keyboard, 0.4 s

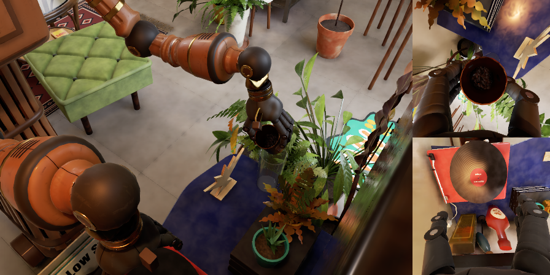R -116 577 206, 0 100 0, 62 0 79, 126, tips 0 -75 145, 23 74 147, 0 74 147, -23 74 147. L 171 717 600, 27 94 -19, -89 32 32, 55, tips 0 39 145, 23 -24 147, 0 -34 146, -23 -32 146. Camera 956, 0 76 65, 100 0 0

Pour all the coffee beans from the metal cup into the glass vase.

L> d62 f4 w42 i9 e5 l7 x15
